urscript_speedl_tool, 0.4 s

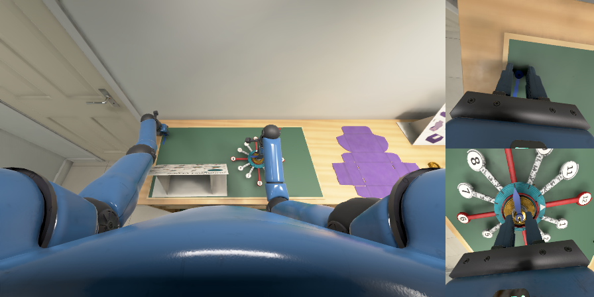R 213 771 372, 0 100 0, 1 0 100, 24. L -393 843 572, 2 96 29, 100 0 -5, 28. Base. Head 0 62. Camera 871, 0 88 47, 100 0 0

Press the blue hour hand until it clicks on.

speedl(in_tool([0.000, 0.000, 0.000, 0.00, 0.00, 0.00]), a=5) # right
rq_move(231) # right
speedl(in_tool([0.000, 0.000, 0.000, 0.00, 0.00, 0.00]), a=5) # left
rq_move(180) # left
set_base([0.000, 0.000, 0.000])
set_head([0.00, 0.00])
